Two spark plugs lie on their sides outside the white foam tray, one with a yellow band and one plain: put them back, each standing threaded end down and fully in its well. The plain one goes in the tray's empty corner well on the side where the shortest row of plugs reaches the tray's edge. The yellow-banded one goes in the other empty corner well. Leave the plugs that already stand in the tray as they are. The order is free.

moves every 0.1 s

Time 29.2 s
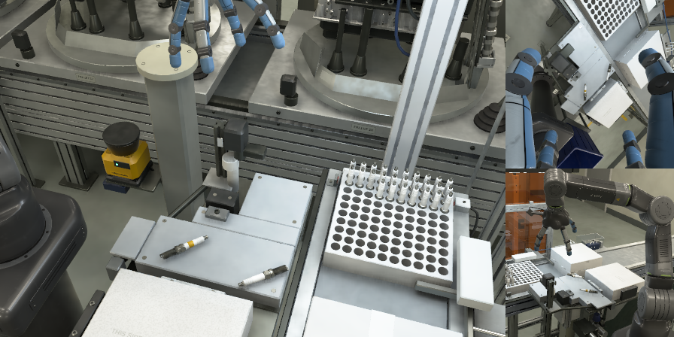C543 R492603423523591466476471407150t500414647i586500647m500586647r414500647e417562378

hold
R501502498500501500500t500506500i494500500m500494500r506500500
R501504495501503500500t500512500i489500500m500489500r511500500
R502509488502507499500t500511500i489500500m500489500r511500500
R504515482503512499500t500509499i490500499m500490499r510500499
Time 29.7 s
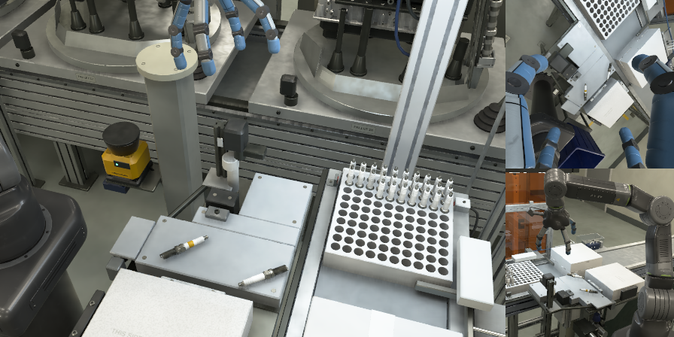C543 R493604422522591466474472408134t500425647i575500647m500575647r425500647e417563377

R505520476505517499500t500506500i489500500m500489500r511500500
R506523472506521499500t500505500i489500500m500489500r511500500
R506524470507523498500t500505500i488500500m500488500r512500500
R507525470507525498500t500507500i489500500m500489500r511500500
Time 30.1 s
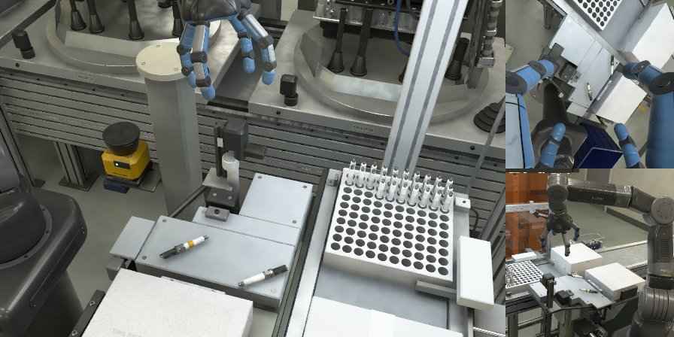C543 R494609415518593467458477412116t500432647i564500647m500564647r436500647e416563373

R507525469507526498500t500508500i489500500m500489500r511500500
R507525470507527498500t500508500i488500500m500488500r512500500
R506525469507528497500t500509500i488500500m500488500r512500500
R506525469507528497500t500509500i488500500m500488500r512500500
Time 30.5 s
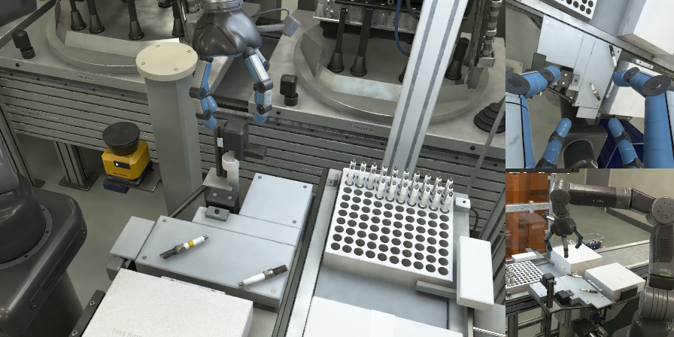C543 R497619404510595470431485429089t500443647i548500647m500548647r452500647e416564370

R506525469508529497500t500509500i488500500m500488500r512500500
R507525469508529498500t500511500i488500500m500488500r512500500
R507525469508529498500t500512500i487500500m500487500r513500500
R507525469508529498500t500512500i487500500m500487500r513500500
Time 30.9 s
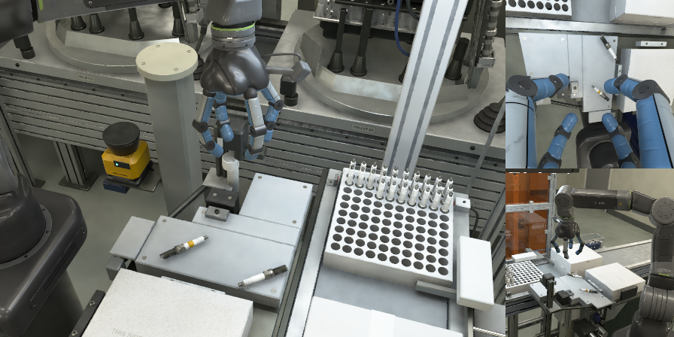C543 R499627394504597477412492453062t500456647i534500647m500534647r466500647e415565367

R506525468508529497500t500513500i488500500m500488500r512500500
R506525469508529497500t500513500i494500500m500494500r506500500
R506525469508529497500t500513500i495500500m500495500r505500500
R506525469508528498500t500503499i493500498m500493498r507500498
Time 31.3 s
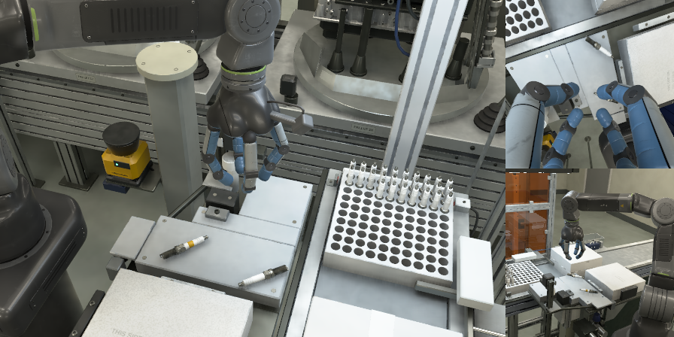C543 R501635385500599485401497483035t500472647i524500647m500524647r476500647e415567363

R506525469507527498500t500509495i482500492m500482492r518500492
R506525469507526498500t500502499i499500499m500499499r501500499e501512478
R506525469507525498500t500507498i495500497m500495497r505500497e501513477
R506526469507524498500t500510497i491500495m500491495r509500495
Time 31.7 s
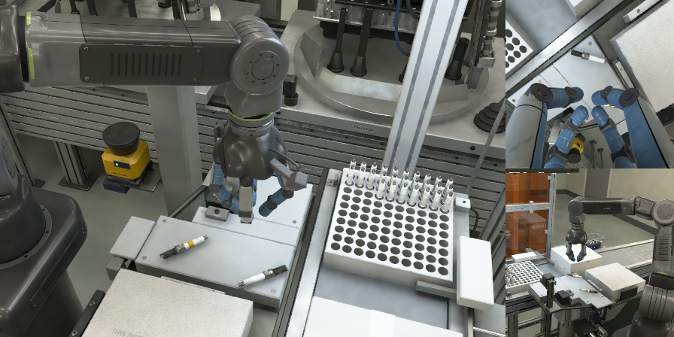C543 R503643375499600493401500513021t500478645i515500644m500515644r485500644e416570356

R505524470506521498500t500498502i507500503m500507503r493500503
R505523473504518498500t500496502i507500503m500507503r493500503
R504518478503513498500t500495504i511500505m500511505r489500505
R503514484t500499501
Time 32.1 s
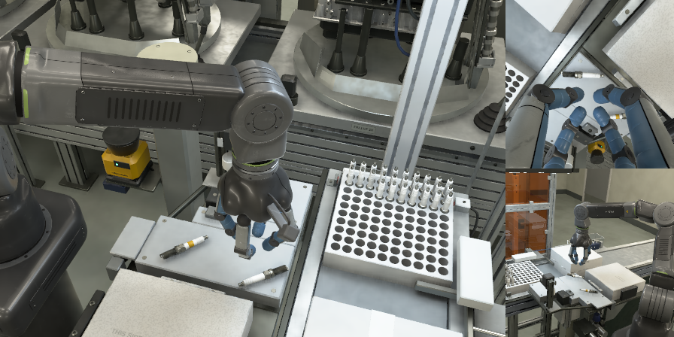C543 R505649367500600499405500532023t500479645i518500645m500518645r482500645e416573351

R502508490
hold
hold
hold
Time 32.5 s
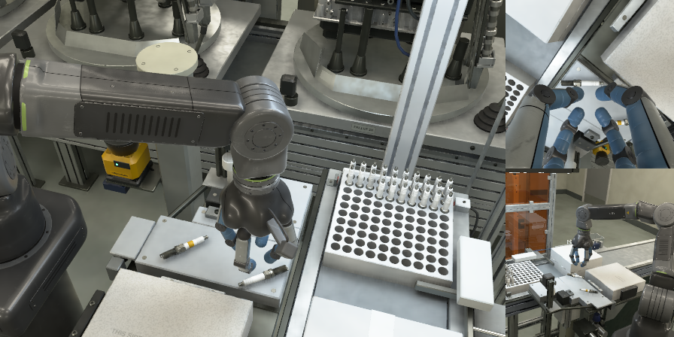C543 R505652364500600500407500536027t500478646i521500647m500522647r479500647e416574350

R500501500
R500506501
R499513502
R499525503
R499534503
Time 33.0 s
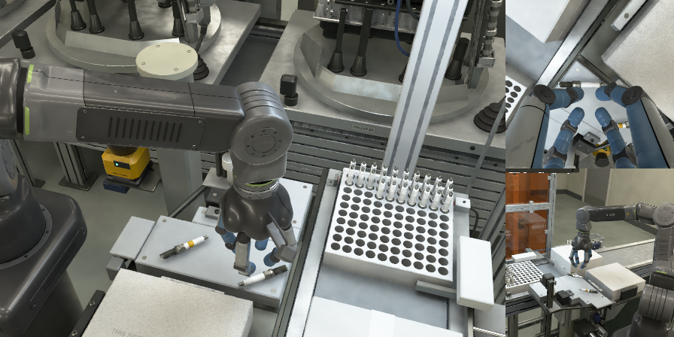C543 R505654364500600500407500536027t500478646i521500647m500522647r479500647e416574349

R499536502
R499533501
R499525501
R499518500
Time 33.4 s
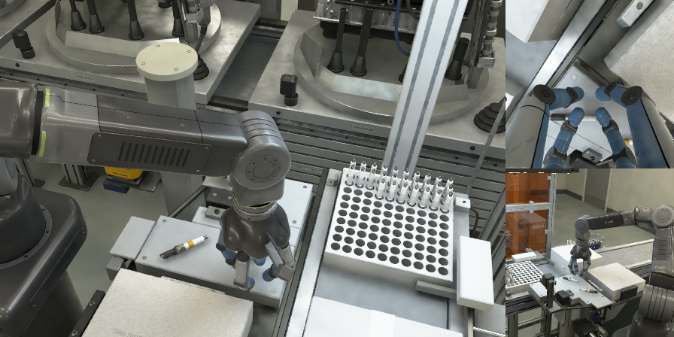C543 R505666365500600500407500536027t500478646i521500647m500522647r479500647e419577347

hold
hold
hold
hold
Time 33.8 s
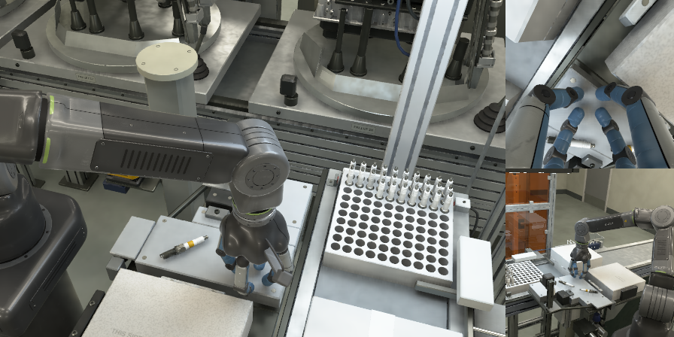C543 R505669365500600500407500536027t500478646i521500647m500522647r479500647e419578346

R500495502
R499489507500501500500e498493508
R497478515500503500500
R495470524500506500500
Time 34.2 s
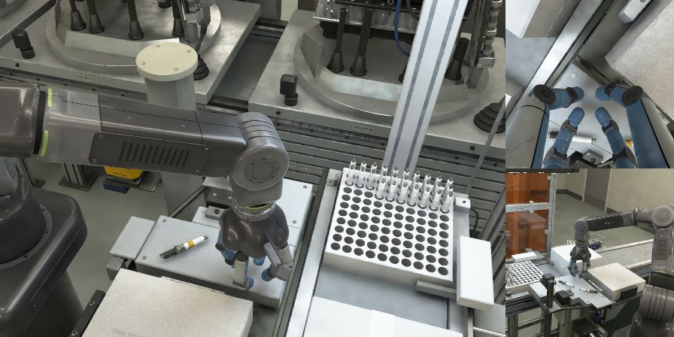C543 R504666367501600500407501537027t500478646i521500647m500522647r479500647e419576348

R492468535500510500500
R490471542500512501500e494487516
R490477545500512501500e497492510
R490483543500511501500e500499502
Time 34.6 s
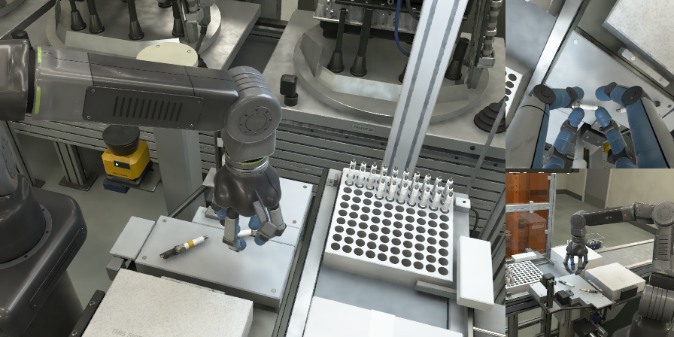C543 R502656379500600500412500547027t500478646i521500647m500522647r479500647e416571354

R492489534500508500500e501500501
R494493524500505500500
R497497514
hold
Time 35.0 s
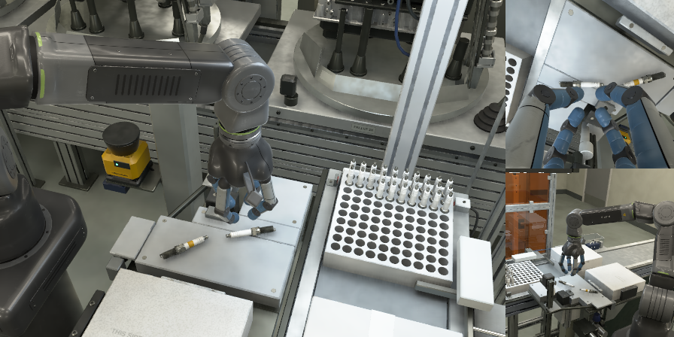C543 R499653387500600499415501553027t500478646i521500647m500522647r479500647e416571354

hold
hold
hold
R500505500
R500512500
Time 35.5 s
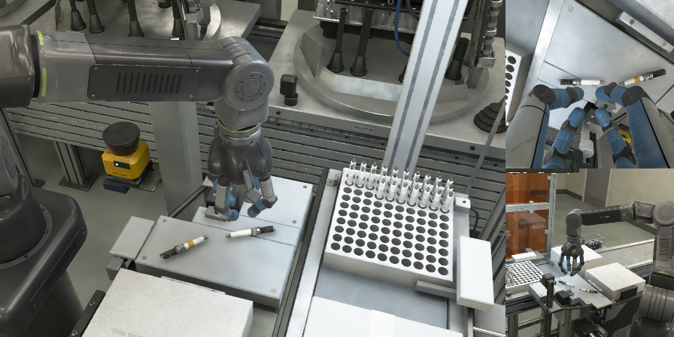C543 R499653388500600500416500554027t500478646i521500647m500522647r479500647e416571354

R500523500500501500500
R500532500
R499534500
R499531500
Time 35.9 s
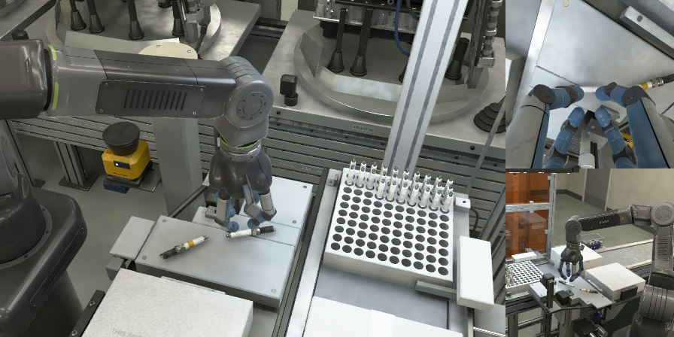C543 R499662388500600500416500554027t500478646i521500647m500522647r479500647e419573353

R500523500
R500516500
R500509500
R500505500
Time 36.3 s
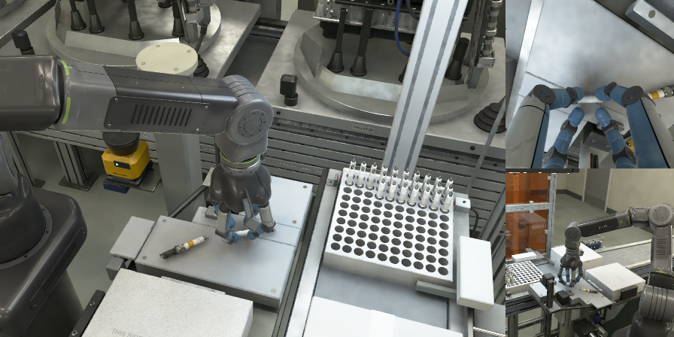C543 R499668388500600500416500554027t500478646i521500647m500522647r479500647e421575352

R500502500
hold
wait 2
R500501500
R500502500
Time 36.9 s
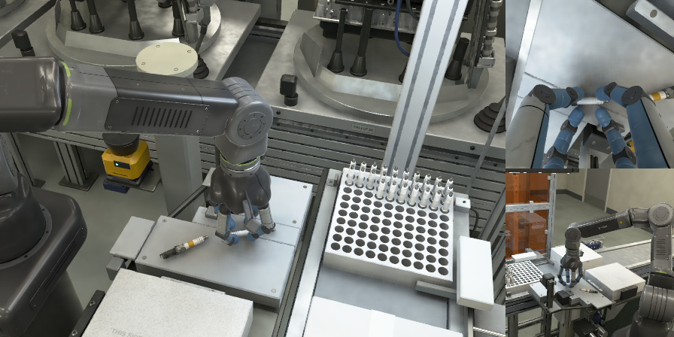C543 R499669388500600500416500554027t500478646i521500647m500522647r479500647e421575352

R500503500
R500503500
R500503500
R500503500
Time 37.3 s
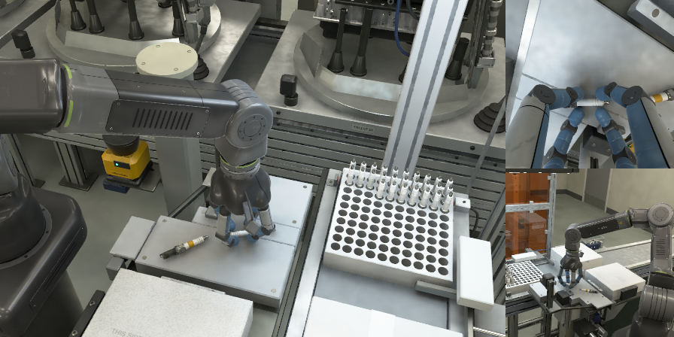C543 R499670388500600500416500554027t500478646i521500647m500522647r479500647e422575352

R500503500
R500503500
R500503500
R500500500
hold
Rr499500500
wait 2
Rm500501500
Rt500502500i497500500m500498500r503500500
Rt500507500i495500500m500495500r508500500
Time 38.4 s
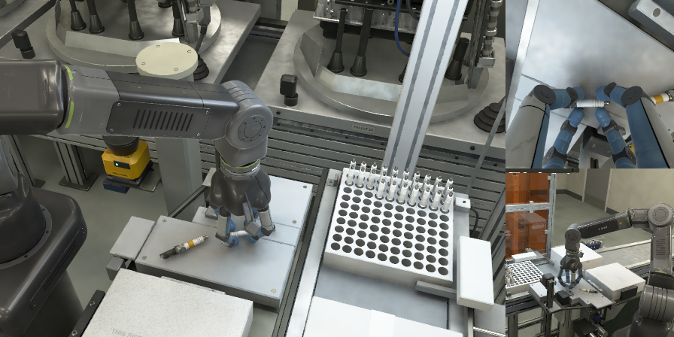C543 R499670388500600500416500554027t500479646i521500647m500522647r478500647e422575352

Rt500509500i495500500
Rt500504500i495500500m500495500
R500500500t500499500i495500500m500495500r501500500
Ri495500500m500495500
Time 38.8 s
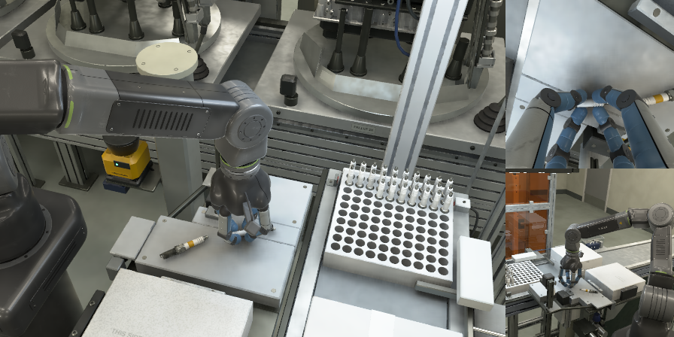C543 R499670388500600500416500554017t500483647i515500647m500516647r483500647e422575352

Rt500507497i492500496m500493496r509499496
Rm500493495
hold
hold
Ri496502497m502496498r507498496
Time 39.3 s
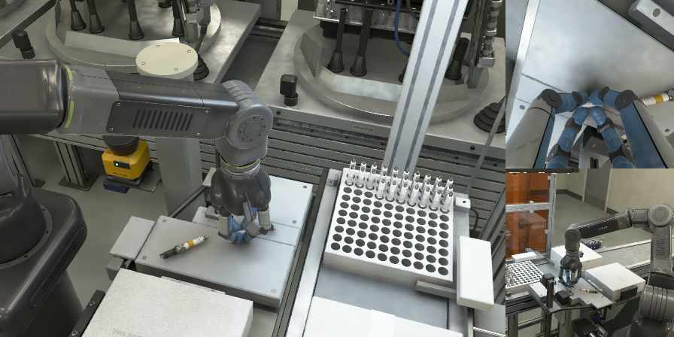C543 R499670388500600500416500554010t500486646i512499645m499513645r486501646e422575352

Ri496502498
Rm502497499
hold
hold
R501496500
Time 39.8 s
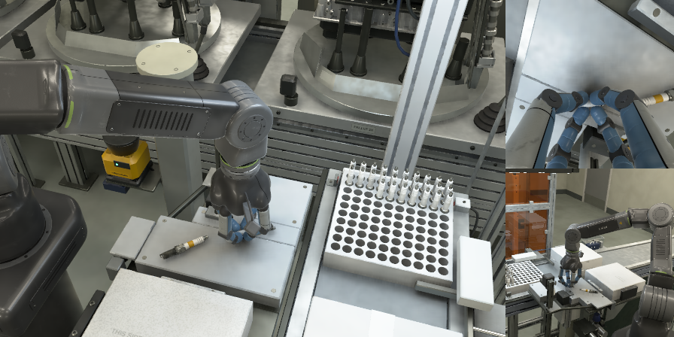C543 R499670388500600500416500554011t500487646i512499645m499513645r487502645e422575352

R503492499500497500500
R507490497500488500500
R511490495500476500500i496503498r506497498
R515493494500466500500
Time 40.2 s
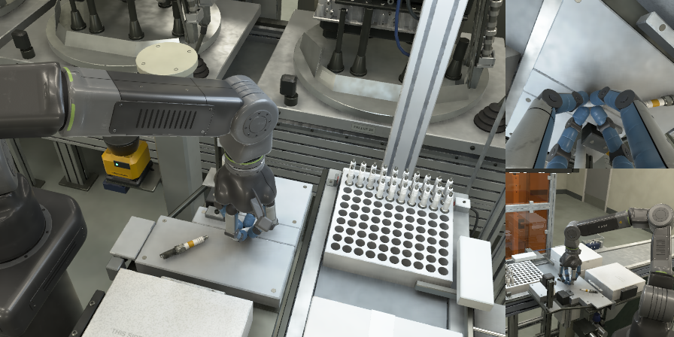C543 R501667388500600500411500545011t500487646i512499645m499513645r487502645e422576350

R517496494500460500500
R518498493500457500500i496503498m503496499r506496497
R518499493500455500500
R517500493500455500500t500504498m503496498
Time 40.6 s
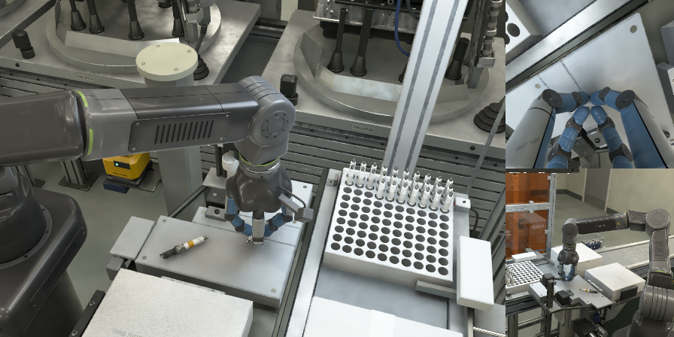C543 R506666386500600500400500501010t500487646i512499645m499513646r487502646e427583345

R517500494500455500500
R517500494500455500500
R516500494500455500500e513519492
R516500493500455500500e513519493
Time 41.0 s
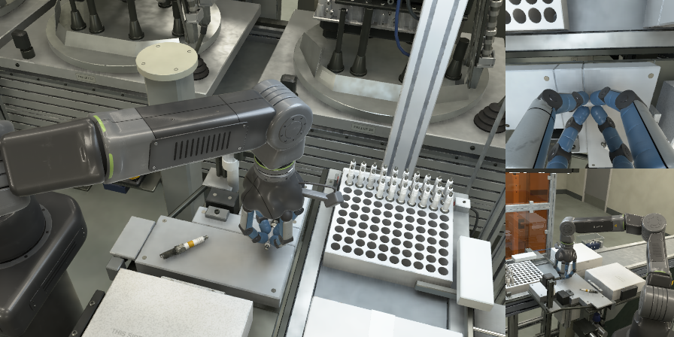C543 R512666384500600500411500453010t500487646i512499645m499513645r487502646e432590341

R516500494500455500500e513518494
R517500493500455500500e513519495
R517500494500454500500
R518501493500455500500
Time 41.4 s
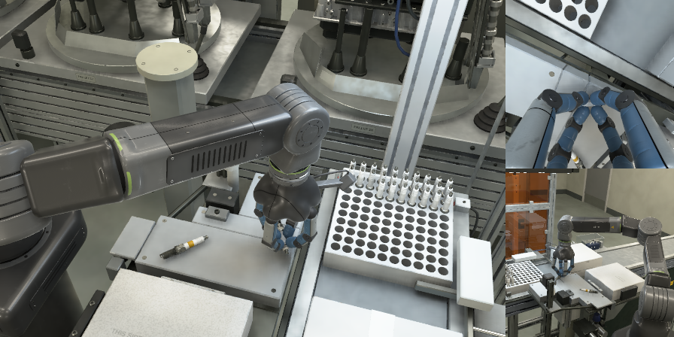C543 R518666382500600500450500413010t500487646i512499645m499513645r487502646e436596340

R518502493500456500500
R517505494500460500500
R514507495500465500500
R510509496500476500500
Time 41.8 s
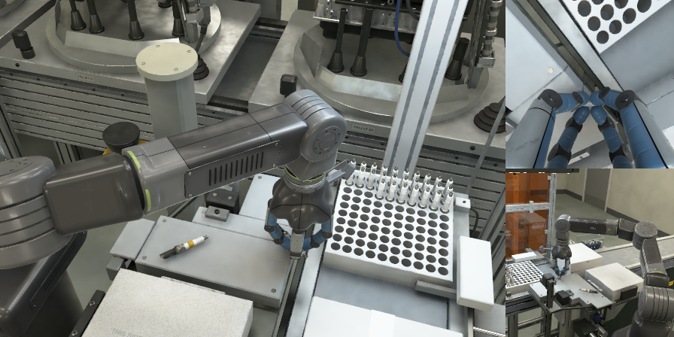C543 R523668380500600500491500400010t500487646i512499645m500513645r487502646e441602339

R506509498500486500500t500505498i496504498m503497499r506495497
hold
hold
Rt500505497m503496498
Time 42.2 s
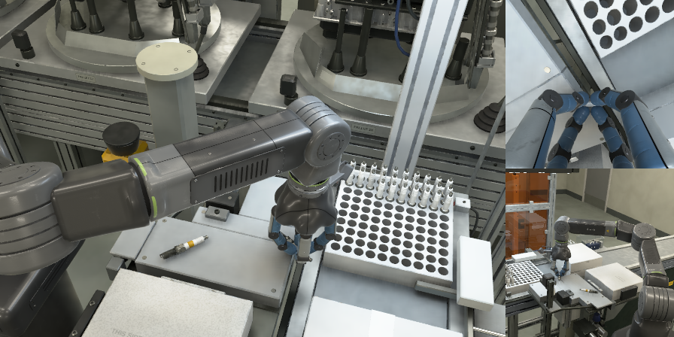C543 R524670379500600500499500400010t500487646i512500645m499514646r487502646e442605339

hold
hold
Rt500502499i498502499m501498499r503498498
Rt500500501i499500500m500500501r501500500
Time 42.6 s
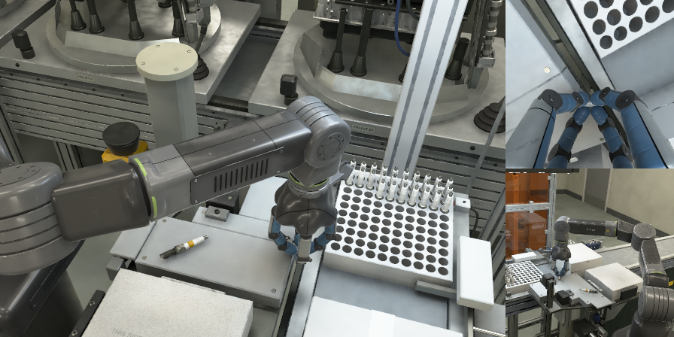C543 R524670379500600500499500400011t500487646i513500645m499514646r487502646e442605339

Rt500499500i501500500m500501500r499500500
Rt500498500i502500500m500502500r498499500
R500501500t500498500i503500500m501503500r498499500
Rt500497500i503501500m501503500r497499500
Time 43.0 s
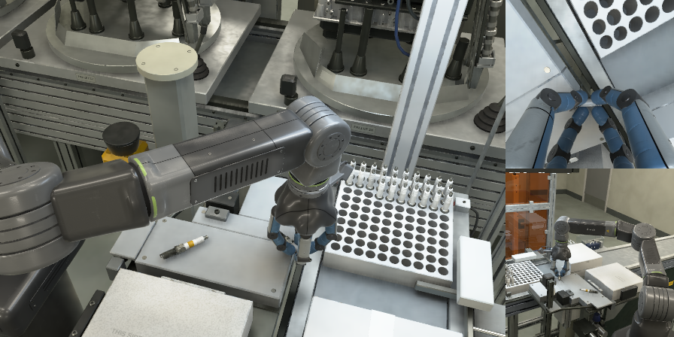C543 R524670379500600500499500400015t500485646i515499645m499516646r485502646e442605339

Rt500494500i506501500m501505500r493499500
Rt500494500i506500500r493498500
Ri505500501m500504501r495499501
Rr498499501
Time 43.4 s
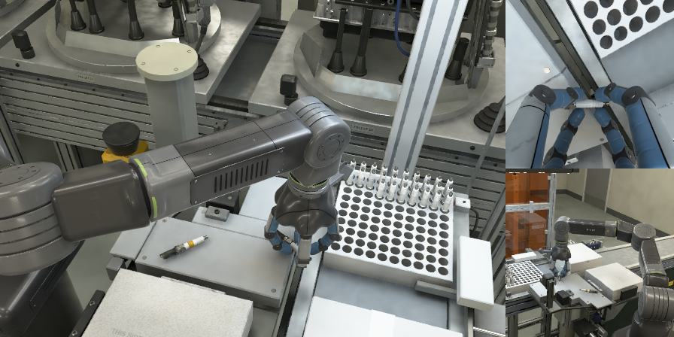C543 R524670379500600500499500400025t500479646i520500646m500520646r479501646e442605339

R500500499501500501500
R501499499503499503500
R502499498507499506500
R503499497511499510500
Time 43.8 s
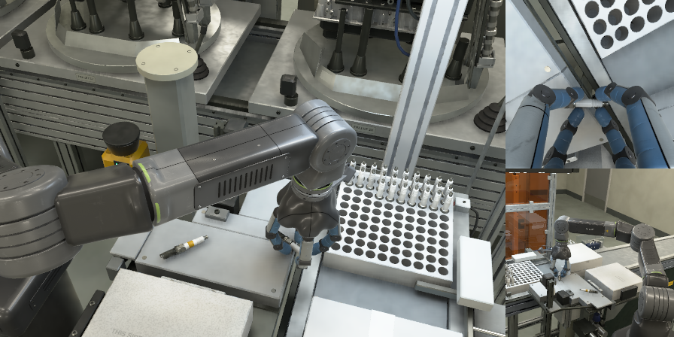C543 R524670379496600504499504400027t500479646i521500646m500521647r478500647e443606339

R504499496514499513500
R505500496515499515500
R504501495516499516500e522521512
R504502496516499516500e523517517
